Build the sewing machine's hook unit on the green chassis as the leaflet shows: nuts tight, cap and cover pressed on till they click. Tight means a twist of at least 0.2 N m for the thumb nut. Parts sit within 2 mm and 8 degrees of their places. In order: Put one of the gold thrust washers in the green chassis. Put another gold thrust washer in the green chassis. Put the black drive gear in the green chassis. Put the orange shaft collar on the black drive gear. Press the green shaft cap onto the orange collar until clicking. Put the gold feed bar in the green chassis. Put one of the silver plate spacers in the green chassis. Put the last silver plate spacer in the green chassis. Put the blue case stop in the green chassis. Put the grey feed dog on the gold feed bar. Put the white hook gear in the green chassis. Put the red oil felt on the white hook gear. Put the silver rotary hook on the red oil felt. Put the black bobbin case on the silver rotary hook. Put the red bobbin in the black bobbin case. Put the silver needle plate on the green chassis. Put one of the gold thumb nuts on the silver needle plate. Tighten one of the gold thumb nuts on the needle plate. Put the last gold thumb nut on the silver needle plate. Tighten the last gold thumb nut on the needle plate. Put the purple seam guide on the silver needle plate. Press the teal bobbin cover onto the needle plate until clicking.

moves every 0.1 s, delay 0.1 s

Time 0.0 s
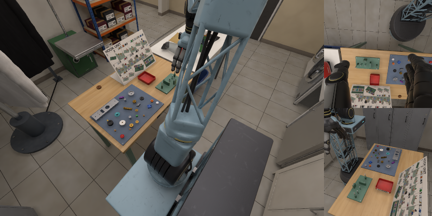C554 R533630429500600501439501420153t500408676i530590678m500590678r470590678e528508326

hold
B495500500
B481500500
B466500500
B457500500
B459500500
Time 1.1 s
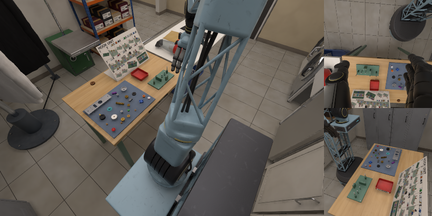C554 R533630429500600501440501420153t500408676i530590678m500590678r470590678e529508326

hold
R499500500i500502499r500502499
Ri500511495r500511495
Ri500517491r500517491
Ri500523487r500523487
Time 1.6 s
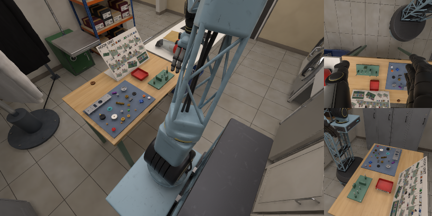C554 R533630429500600501439501420153t500408676i530596675m500590678r470596675e528508326

Ri500521487r500521487
Ri500518487r500518487
hold
hold
hold
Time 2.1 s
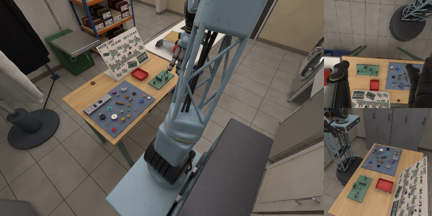C554 R533630429500600501440501420153t500407676i530624658m500590678r470624658e528508326

R491506499500502500500t500504500m500497500
R482512497500505500500t500507500m500493500
R476516496500508500500t500509500m500491500
R474517495500510500500t500510499m500490499
R472518495500511500500t500510499m500490499
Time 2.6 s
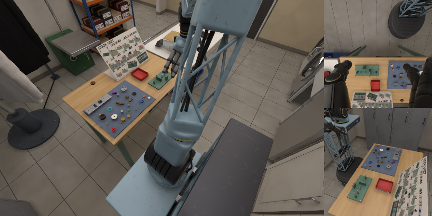C554 R525635428500600500433500426143t500416676i530624657m500581679r470624657e527508327

R472519495500511500500t500508500m500490500
R472519495500512500500t500507500m500490500
R473519494500514500500t500506500m500490500
R472518495500514500500t500507500m500489500
R472518495500515500500t500507500m500489500
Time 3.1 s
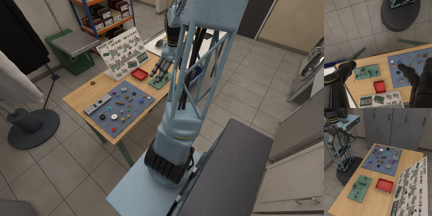C554 R510646425501600500417501444115t500428676i530624657m500565678r470624657e523509332

R472518495500515500500t500508499m500489500
R472519495500516501500t500508500m500489500
R473519495500516500500t500509500m500488498
R473519495500516500500t500509500m500488493
R472518494501517500500t500509500m500489488
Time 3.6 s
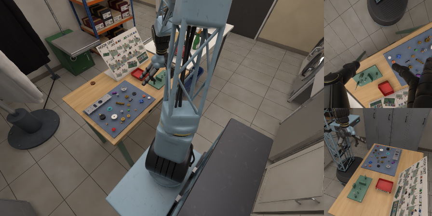C554 R495656423501600500404501471086t500438676i530624657m500547677r470624657e517510338

R472518495501518500500t500509500m500490485
R472518495500517500500t500509499m500491489
R472519495500517501500t500510495m500490494
R473519495500517501500t500511490m500490498
R473519494500517500500t500511486m500495500
